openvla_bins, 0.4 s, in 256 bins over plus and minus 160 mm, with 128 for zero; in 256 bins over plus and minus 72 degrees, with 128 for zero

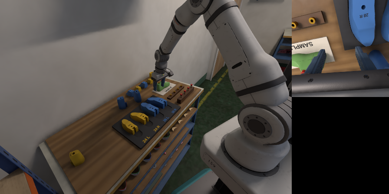R 89 -70 901, -1 75 66, -75 43 -51, 63. Base. Camera 589, -8 -81 -58

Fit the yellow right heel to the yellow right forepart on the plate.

116 69 195 140 127 139 145 128 128 128
